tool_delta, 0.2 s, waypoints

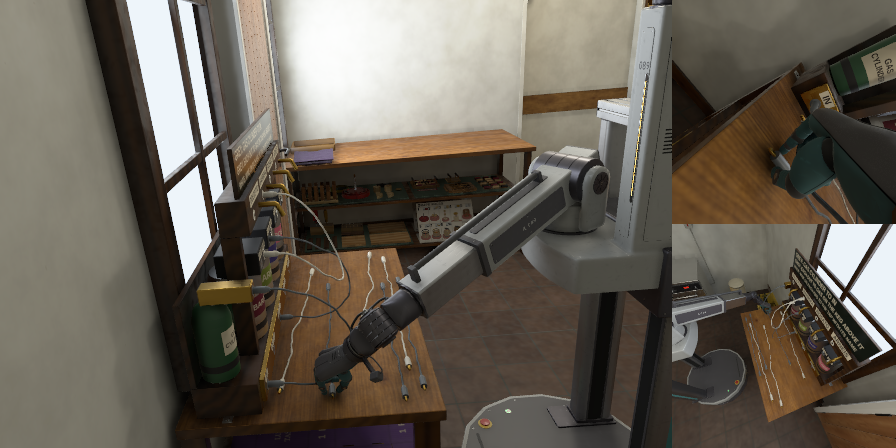R -73 784 984, -2 94 35, -100 0 -6, 5, tips 13 33 122, 15 68 123, 6 37 87, -9 31 78, -19 32 71. Base. Camera 798, -3 34 94, 100 8 0

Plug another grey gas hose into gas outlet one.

R500500502500500500497t502505500i499503500m500499501r500500500l501500501 B500500500
